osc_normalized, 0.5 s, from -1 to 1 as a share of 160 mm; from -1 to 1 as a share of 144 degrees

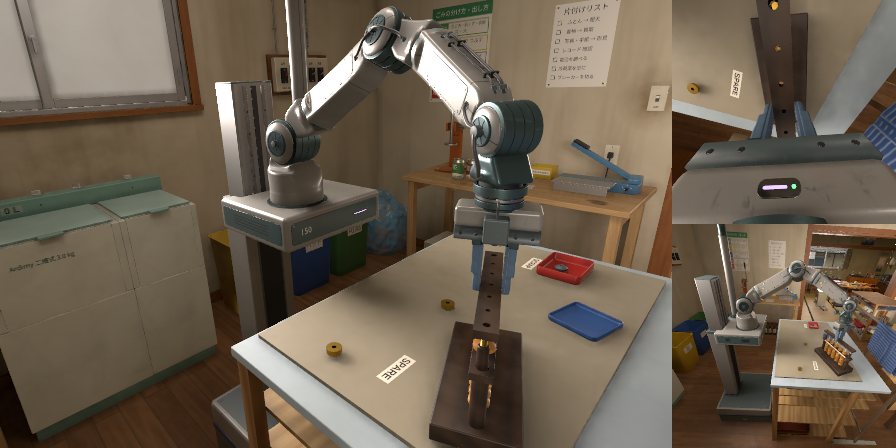R 673 -135 199, 0 0 -100, 92 39 0, 29. Base. Camera 901 -669 489, -68 66 -33, 70 71 -4

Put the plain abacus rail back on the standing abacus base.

[0.000, 0.000, -0.105, 0.000, 0.000, 0.000, 0.79, 0.000, 0.000, 0.000]
